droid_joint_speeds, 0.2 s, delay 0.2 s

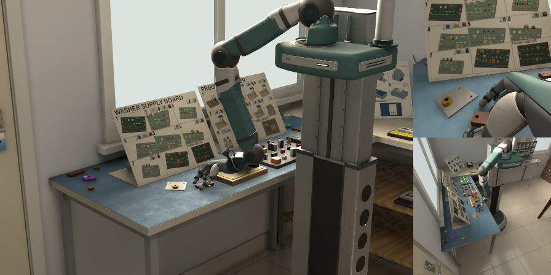R joints 68 112 92 -81 61, 240 -346 794, 68 -28 -67, -38 -93 0, 29, tips 15 16 125, 15 76 126, 6 44 74. Torso joints 942. Base. Camera 1635 1150 1625, -66 -69 -31, -72 69 -1

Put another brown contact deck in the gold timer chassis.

[0.00, 0.00, 0.00, 0.00, 0.00, 0.76, 0.000, 0.000, 0.000, 0.000, -0.007, 0.000, 0.000, -0.001, -0.008, 0.000, 0.000, 0.000, 0.00]
